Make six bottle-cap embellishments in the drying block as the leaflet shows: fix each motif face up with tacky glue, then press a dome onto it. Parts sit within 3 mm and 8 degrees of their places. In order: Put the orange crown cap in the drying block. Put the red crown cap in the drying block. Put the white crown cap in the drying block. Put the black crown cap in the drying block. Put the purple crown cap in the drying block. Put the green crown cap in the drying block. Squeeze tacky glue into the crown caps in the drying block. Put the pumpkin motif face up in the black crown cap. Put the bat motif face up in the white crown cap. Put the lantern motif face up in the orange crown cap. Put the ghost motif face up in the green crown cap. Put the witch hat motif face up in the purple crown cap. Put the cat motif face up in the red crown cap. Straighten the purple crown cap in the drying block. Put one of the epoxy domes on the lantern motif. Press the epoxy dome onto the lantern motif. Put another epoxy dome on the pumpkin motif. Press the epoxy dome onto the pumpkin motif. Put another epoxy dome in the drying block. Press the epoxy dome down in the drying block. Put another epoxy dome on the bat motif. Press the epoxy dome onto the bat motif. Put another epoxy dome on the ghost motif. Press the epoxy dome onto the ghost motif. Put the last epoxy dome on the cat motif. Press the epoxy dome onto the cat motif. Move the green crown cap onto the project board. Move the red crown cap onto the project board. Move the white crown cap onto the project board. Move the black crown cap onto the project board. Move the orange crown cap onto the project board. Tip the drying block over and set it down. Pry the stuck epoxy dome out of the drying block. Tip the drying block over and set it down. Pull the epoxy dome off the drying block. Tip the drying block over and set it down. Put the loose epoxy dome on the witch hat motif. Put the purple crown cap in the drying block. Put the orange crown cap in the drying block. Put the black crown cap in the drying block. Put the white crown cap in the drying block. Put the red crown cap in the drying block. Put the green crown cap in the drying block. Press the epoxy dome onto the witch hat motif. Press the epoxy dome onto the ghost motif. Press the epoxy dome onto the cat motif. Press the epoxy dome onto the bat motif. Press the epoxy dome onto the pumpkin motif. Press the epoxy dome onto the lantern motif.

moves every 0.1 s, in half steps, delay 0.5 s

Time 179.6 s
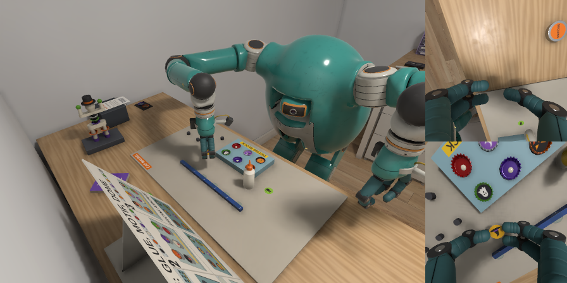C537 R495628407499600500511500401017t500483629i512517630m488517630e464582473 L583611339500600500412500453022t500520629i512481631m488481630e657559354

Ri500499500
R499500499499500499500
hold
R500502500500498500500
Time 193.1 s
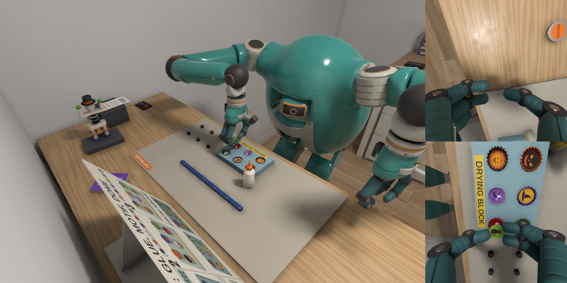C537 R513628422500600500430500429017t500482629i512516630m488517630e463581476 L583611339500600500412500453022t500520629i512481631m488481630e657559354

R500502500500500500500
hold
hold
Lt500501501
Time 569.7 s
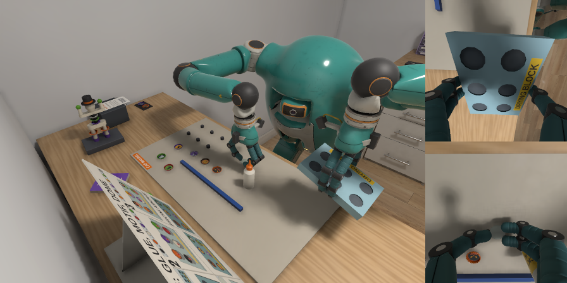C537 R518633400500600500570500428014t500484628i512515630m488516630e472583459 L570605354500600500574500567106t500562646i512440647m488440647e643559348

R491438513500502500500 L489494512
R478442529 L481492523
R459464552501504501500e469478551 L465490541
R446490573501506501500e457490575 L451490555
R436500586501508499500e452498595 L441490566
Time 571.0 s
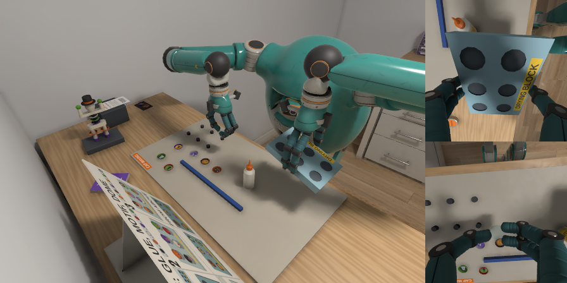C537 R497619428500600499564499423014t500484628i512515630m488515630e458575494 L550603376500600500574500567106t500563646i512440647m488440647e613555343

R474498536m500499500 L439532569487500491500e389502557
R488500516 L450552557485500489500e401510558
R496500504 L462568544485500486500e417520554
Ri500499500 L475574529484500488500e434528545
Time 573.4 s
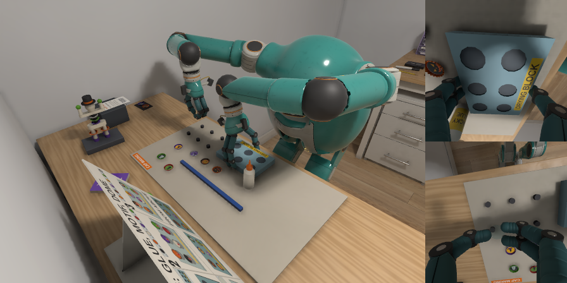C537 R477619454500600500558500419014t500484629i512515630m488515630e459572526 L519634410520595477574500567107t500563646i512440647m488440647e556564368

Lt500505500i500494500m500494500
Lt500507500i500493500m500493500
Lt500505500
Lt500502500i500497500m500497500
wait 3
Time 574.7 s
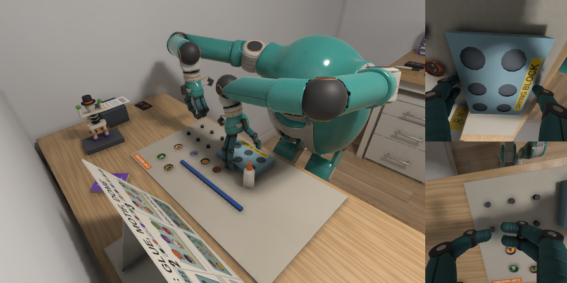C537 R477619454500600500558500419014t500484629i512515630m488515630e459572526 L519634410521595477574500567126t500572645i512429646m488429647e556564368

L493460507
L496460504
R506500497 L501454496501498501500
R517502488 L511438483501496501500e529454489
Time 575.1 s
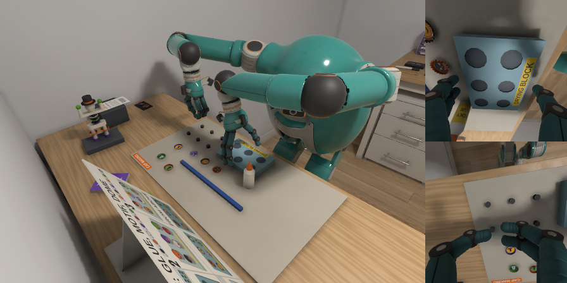C537 R477619454500600500558500419014t500484629i512515630m488515630e459572526 L518628412521595477574500567126t500572645i512429646m488429647e555561370

R533506473 L527430462502492504500e553434478
R554508454 L546442439503484508500e580446452
R570510440500498500500 L561462420503478511500
R577510430 L568480410505476513500
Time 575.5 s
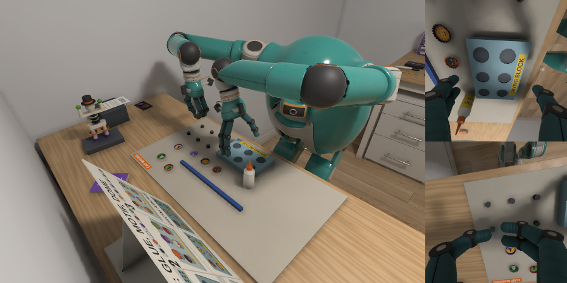C537 R478619454500600500558500419014t500484629i512515630m488515630e459572525 L517619412521595477574500567126t500572645i512429646m488429647e556557371

R577512427500498500500 L569496409506476511500
R573512425 L569500409506476511500e620510442
R568514421499496499500 L568500410506476511500e624510455
R562512416 L568498410506476511500e626518465
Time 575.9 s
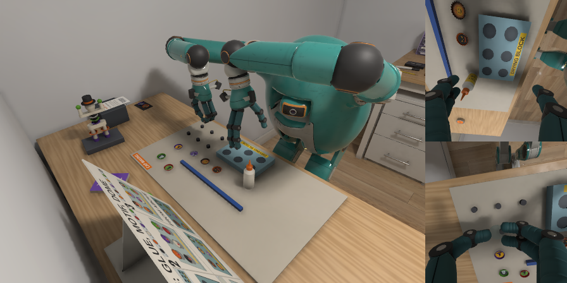C537 R489621445500600500559500419014t500484629i512515630m488515630e457575511 L526606400517597481566503575126t500572645i512429646m488429647e572546361

R557512413 L566500409507476510500e624522476
R552512409500498500500 L568498407507476510500e621520490
R548514408 L568502410506476508500e616522499
R544512409497498500500 L565504413506478508500
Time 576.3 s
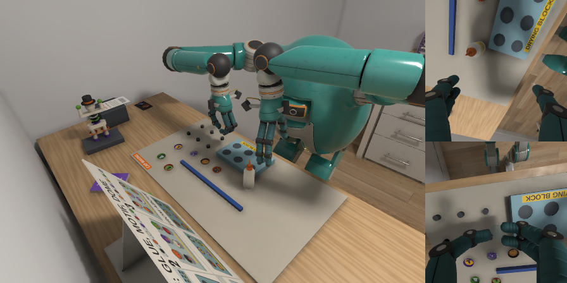C537 R505624428500600500561500420014t500484629i512515630m488515630e460578486 L541606380511599488551505586126t500572645i512429646m488429647e599548348

R536510418497496500500 L555506423507480507500
R525508441 L539508446504486504500
R513504466 L523506470503492503500
R504502487 L508502488
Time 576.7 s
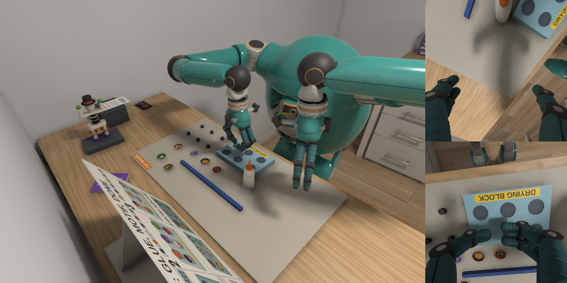C537 R516627408500600501561501421014t500484629i512515630m488515630e469580464 L556606360504600495534503594126t500572645i512429646m488429647e626553345

R500500497
hold
L500500500
R501506501
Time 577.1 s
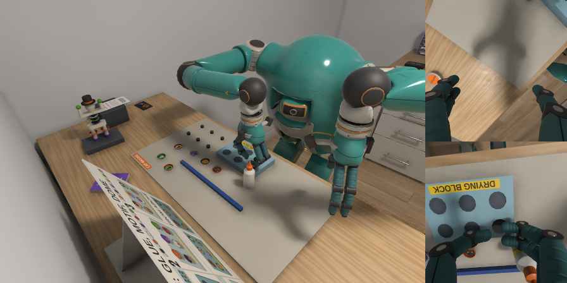C537 R522628394500600501563500422014t500484629i512515630m488515630e477581453 L565607347500600500523500597126t500572645i512429646m488429647e640557347

R500520503
R500528503
R499522501
R500512500e499500501
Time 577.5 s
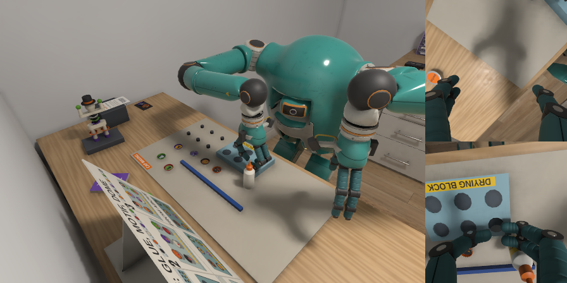C537 R522628394500600500563500422014t500484629i512515630m488515630e478581453 L565607347500600500523500597126t500572645i512429646m488429647e640557347

hold
hold
hold
hold
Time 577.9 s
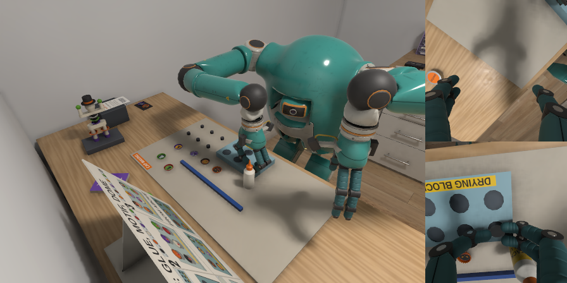C537 R522633394500600500563500422014t500484629i512515630m488515630e477583453 L566607347500600500523500597126t500572645i512429646m488429647e640557347

Rt500499500i500501500m500501500
Rt500496500i500504500m500504500
Rt500495501i500505501m500505501
Rt500496501
Rt500497500
Ri500501500m500501500
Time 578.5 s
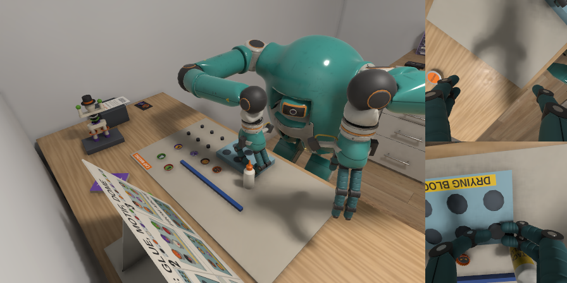C537 R522633394500600500563500422014t500484629i512515630m488515630e477583453 L566607347500600500523500597126t500572645i512429646m488429647e640557347

hold
hold
hold
hold
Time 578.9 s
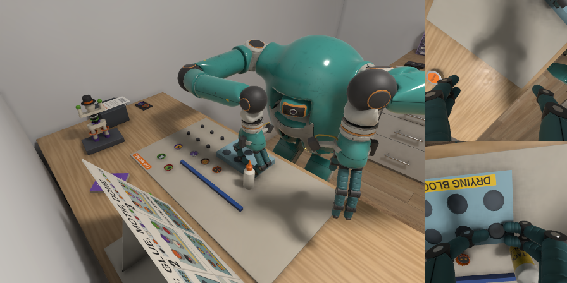C537 R522633394500600500563500422023t500479629i512520631m488520631e477583453 L566607347500600500523500597126t500572645i512429646m488429647e640557347

hold
R500496500t500494500i500507500m500506500
R500492500t500491500i500509500m500509500
R500486500
R500478500t500496501 L497500500
R499466499 L482502508499502499500
R496456502t500499500 L462508517497508497500
R488438513500502500500 L432514532494514495500
R477424528e483450527 L405518546493520493500
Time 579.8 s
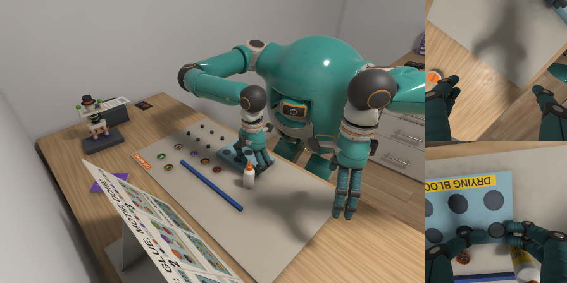C537 R522632394500600500563500422036t500473629i512526631m488526631e477582453 L566607347500600500523500597126t500572645i512429646m488429647e640557347

R455432551500504500500e465436558 L394520557491524492500
R437450573500506500500e452452581 L397520566493524490500
R426474584500506500500e445486594 L405522575493524490500
R424496587503506500500e448504599 L416524581493524490500
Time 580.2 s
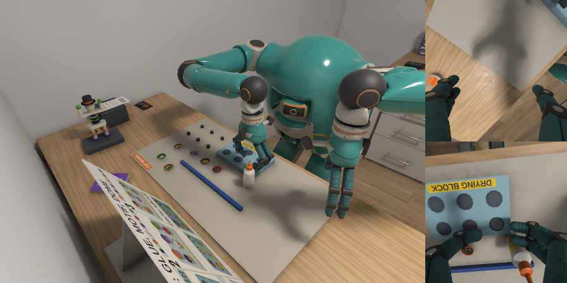C537 R522624395500600500563500422042t500470630i512529631m488529631e477577454 L560609349502600498527501596126t500572645i512429646m488429647e630556344

R424500587503508500500e454504608 L429522590493524490500
R425500589500508500500e464502612 L442520600493524490500
R425500589500506500500e474500613 L454522608494524489500
R424500587503506500500 L461520614495524487500
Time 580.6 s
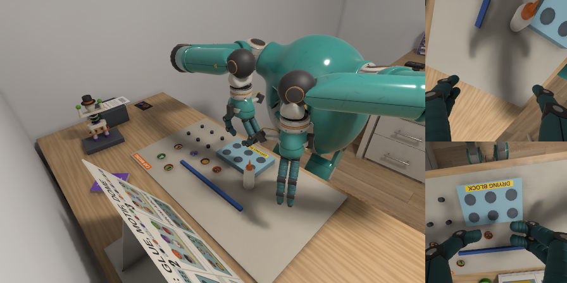C537 R511611407500600499560499420042t500469629i512529631m488529631e467568470 L537613362509599492543504590126t500572645i512429646m488429647e600556345

R424502587503508500500 L473522617495524487500
R425500589501508501500 L480520612495522490500e418500573
R425500589500506500500 L489514585498516493500
R425500586500506500500 L495508553500510494500
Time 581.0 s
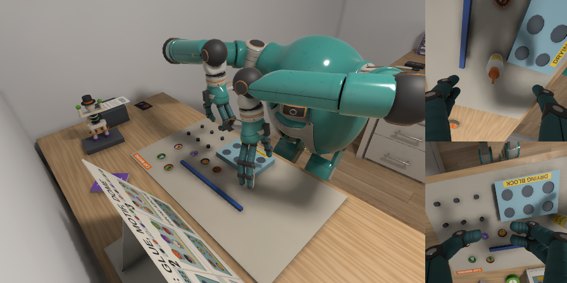C537 R494611427500600499555499417042t500469629i512529631m488529631e459568495 L523618383515598484559504580126t500572645i512429646m488429647e575556355

R428500583501508501500 L498506526
R435500576503506500500
R450500557503504500500
R467500538500504500500
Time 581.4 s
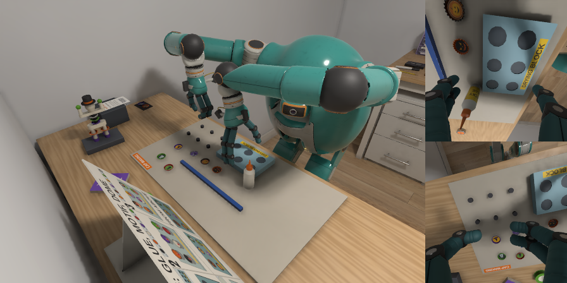C537 R478611446500600499551499414042t500469629i512529631m488529631e459568521 L517622408520595477572501569126t500572645i512429646m488429647e557556369

R485500516
R496500504
R499500499501500501500
hold
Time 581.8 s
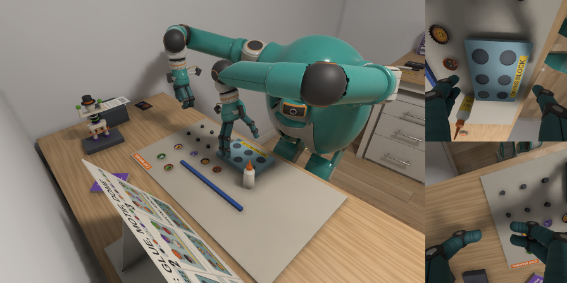C537 R462611464501600500547499412042t500469629i512529631m488529631e465566539 L517623413521595477574500567126t500572645i512429646m488429647e555557372

hold
L504518496
L510536493
L511540491
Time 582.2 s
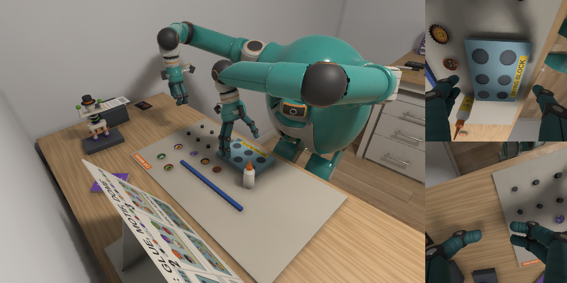C537 R459611468500600499546499411042t500469629i512529631m488529631e466565541 L517623413521595477574500567126t500572645i512429646m488429647e555557372

L508536491
L507528493
L504520496
L503510497
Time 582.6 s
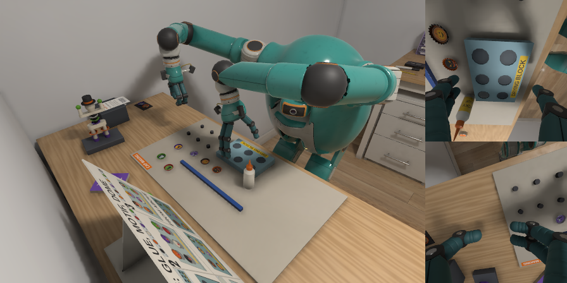C537 R459611468500600500546500411042t500469629i512529631m488529631e466565541 L517626412521595477574500567126t500572645i512429646m488429647e555559371

hold
L500500500
hold
Lt500495500i500505500m500504500
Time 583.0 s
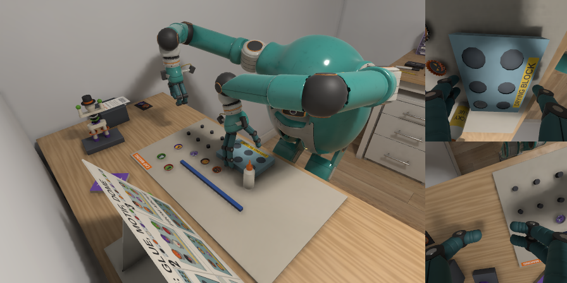C537 R459611468500600500546500411042t500469629i512529631m488529631e466565541 L519633410521595477574500567126t500572645i512429646m488429647e556563369

Lt500487500i500513500m500512500
hold
Lt500491500i500512500m500511500
Lt500500501i500503501m500502500
Lt500489504i500511503m500510503
Lt500476504i500519503m500518503
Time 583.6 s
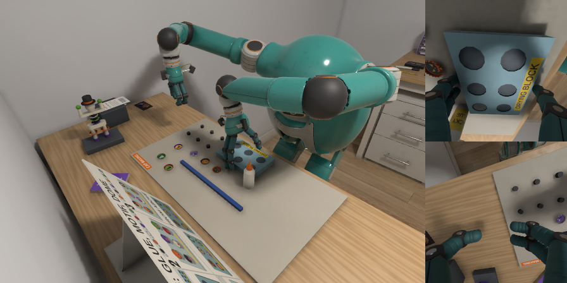C537 R459611468500600500546500411042t500469629i512529631m488529631e466565541 L519634410521595477574500567121t500570646i512432647m488431647e556563369

Lt500472502i500522502m500521502
Lt500471501i500524501m500524501
hold
Li500525501
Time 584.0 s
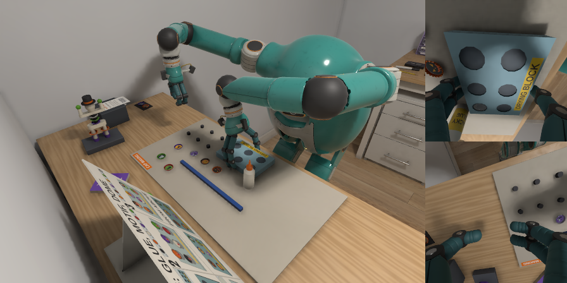C537 R459611467500600500546500411042t500469629i512529631m488529631e466565541 L519634410521595477574500567109t500565646i512438646m488438646e556563369

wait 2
L500496500
L500490500
L500482500
L500474500
L497470503503500506500
R501500501 L495466506507500510500
L490466510515500514500
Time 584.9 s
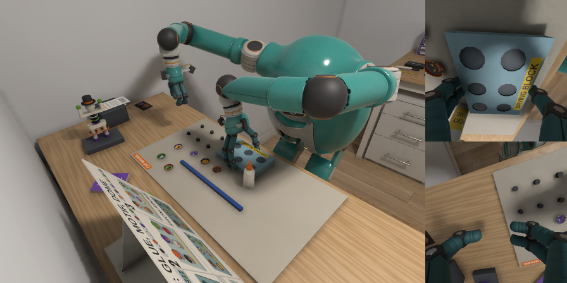C537 R459611467500600500546500411042t500469629i512529631m488529631e466565541 L519634410521595477574500567106t500562647i512439647m488440647e556563369

L489470515522500518500
L489474515526498522500
L486474515526498525500e540502463
L486474515528500526500e541504465
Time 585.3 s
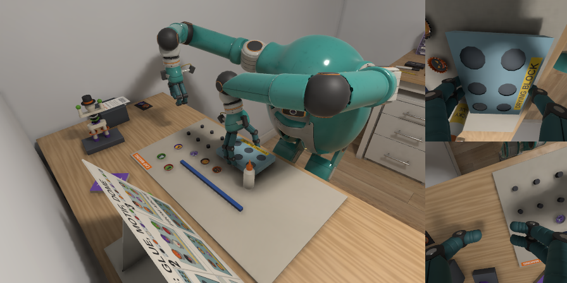C537 R459611467500600500546500411042t500469629i512529631m488529631e466565541 L519629410519596479574500567106t500563647i512440647m488440647e558560367

L488476516529500525500e541512465
L489478515528500523500e541514465
L491478513526500525500e543514466
L492478512528500526500e548522466
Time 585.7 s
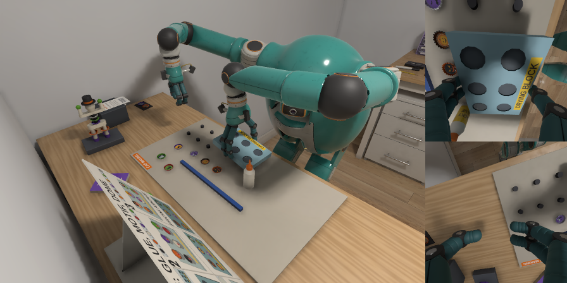C537 R459611468500600500546500411042t500469629i512529631m488529631e466565541 L516625413507599492574500567106t500563647i512440647m488440647e563560362

L495482509529500525500e547530467
Re501492501 L496480504529500525500e550530467
L499482504528500523500e551532471
L500482503528500526500e559528473
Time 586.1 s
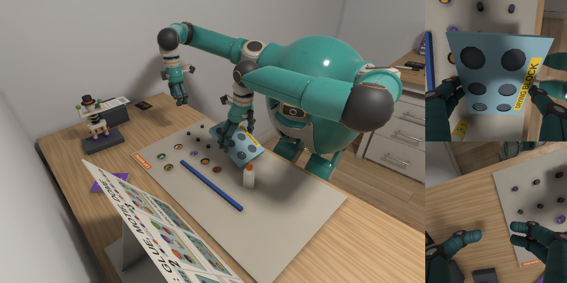C537 R459611468500600500546500411042t500469629i512529631m488529631e466565541 L513621417488598513574500567106t500563647i512440647m488440647e572563354

L503490500529500525500e559534475
L503490497528500523500
L504490498528500523500
L504492498528500526500
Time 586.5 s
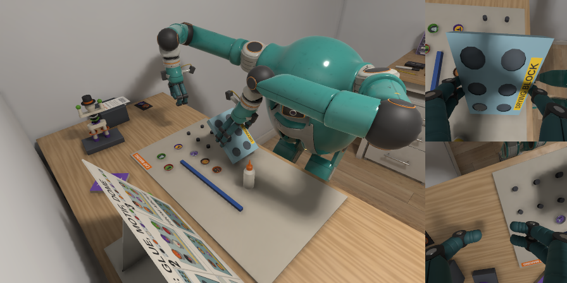C537 R459611468500600500546500411042t500469629i512529631m488529631e466564541 L511617419468588535574500567106t500563647i512440647m488440647e585570346

L504496498528500526500
L503500497529500525500
L501502499528500523500
L501502499523498522500
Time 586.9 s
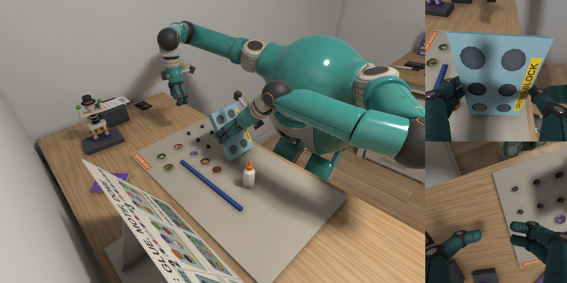C537 R459611468500600500546500411042t500469629i512529631m488529631e466564541 L511615419455574550574500567106t500563647i512440647m488440647e594576342

L503500500519500518500
L501500501515500514500
L500500500513500509500
L500500500512500508500
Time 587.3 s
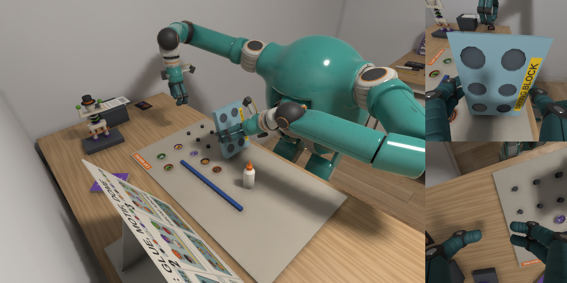C537 R459611468500600500546500411042t500469629i512529631m488529631e466564541 L511615419442550564574500567106t500563647i512440647m488440647e608590339

L500498500509500508500
L501496501507500507500
L501498501507500507500
L501498501507500507500
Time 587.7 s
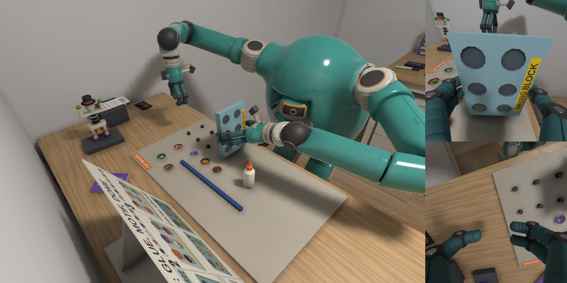C537 R459611468500600500546500411042t500469629i512529631m488529631e466564541 L511616419437534570574500567106t500563647i512440647m488440647e613599340

L501498499506500505500e507518504
L501496499506500505500e507514504
L501496501504500504500
hold
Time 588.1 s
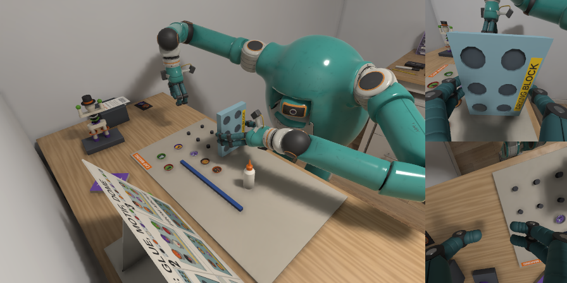C537 R459611468500600500546500411042t500469629i512529631m488529631e466564541 L511616419435526572574500567106t500563647i512440647m488440647e615605341

L501498501501500501500
hold
L500496500
hold
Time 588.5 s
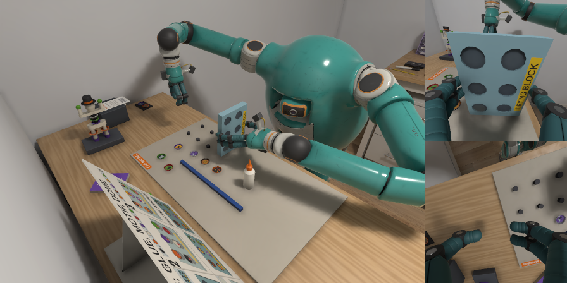C537 R459611468500600500546500411042t500469629i512529631m488529631e466564541 L511616419434521572574500567106t500563647i512440647m488440647e616608342

hold
hold
hold
Rt500510500i500491500m500491500 L501488501494500495500
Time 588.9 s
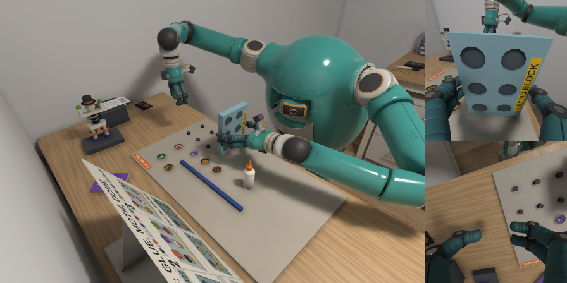C537 R459611468500600500546500411042t500469629i512529631m488529631e466564541 L511616419434519573574500567106t500563647i512440647m488440647e616609342

Rt500513500i500488500m500488500 L501480501488500489500
Rt500512500i500488500m500488500 L501474501481500482500
Rt500498499i500500499m500500499 L501474501472502474500
Rt500497499i500500499m500500499 L499466499465500470500
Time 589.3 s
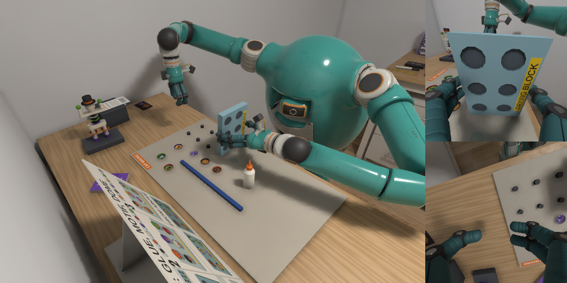C537 R459611468500600500546500411042t500469629i512529631m488529631e466564541 L511616419434519573574500567106t500563647i512440647m488440647e616609342

Rt500499500i500498500m500498500 L500462497461500466500
Rt500503500 L503460494458500463500
Rt500505500 L504462493456500462500
Rt500502500i500499500m500499500 L507464490455500460500e427410531
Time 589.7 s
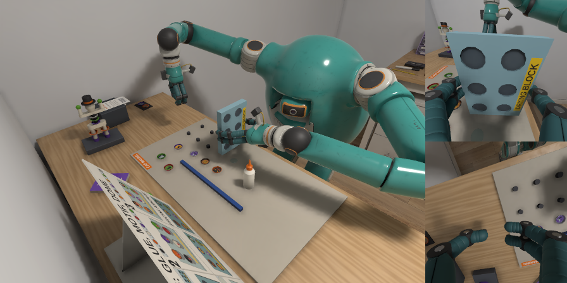C537 R459611468500600500546500411019t500481629i512518631m488518631e466564541 L511613419437535570574500567106t500563647i512440647m488440647e611591339

Rt500502499i500499499m500499499 L512468484455500460500e432412540
Rt500499500i500499500m500499500 L520474475455500460500t500473500m500524501e443424540
Rt500501500i500498500m500498500 L530482465456500462500e452440540
Rt500501501i500500501m500499500 L541490453458500463500e471452531
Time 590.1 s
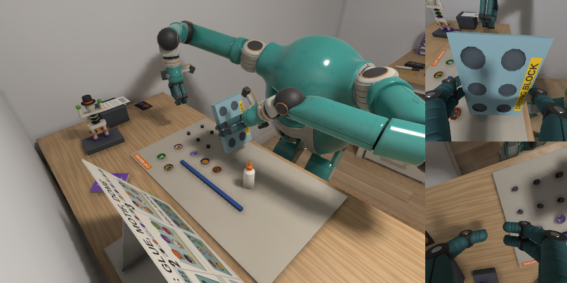C537 R459611468500600500546500411020t500480629i512517631m488517631e466564541 L512606418452569554574500567106t500563647i512440647m488440647e597571342

R503500497t500502500i500499500 L552500442462500467500e491466519
R512504487500498500500t500501500i500501500 L561504431474502475500e523486496
R526510469500496500500t500501500 L568500427484502485500e555494480
R550522443500492500500m500501500 L574500421491500492500e578502472
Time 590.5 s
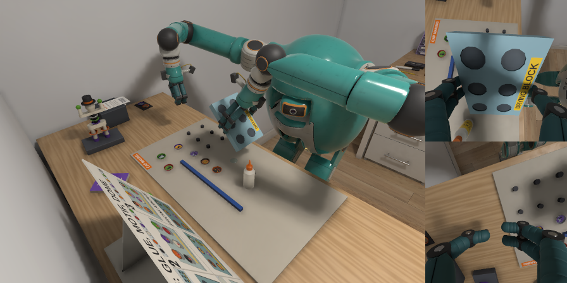C537 R459611468500600500546500411017t500482629i512516630m488516630e466564541 L516602414477594526574500567106t500563646i512440647m488440647e584555350

R571530421500490500500 L574496418e595508471
R579536410500488500500 L574498418e605512475
R583536405500488500500 L574498421e610512482
R585536404497488500500 L574498421e607514491
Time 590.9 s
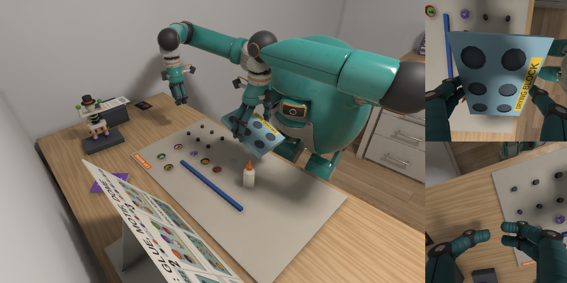C537 R461612466500600500547500412015t500483629i512515631m488515630e465565538 L528603400498600502574500567106t500563646i512440647m488440647e589551350

R585536404497488500500 L574500421e606512501
R585538404499488499500 L571502424
R585536404499488499500 L566500430
R582536407499488499500 L556498437
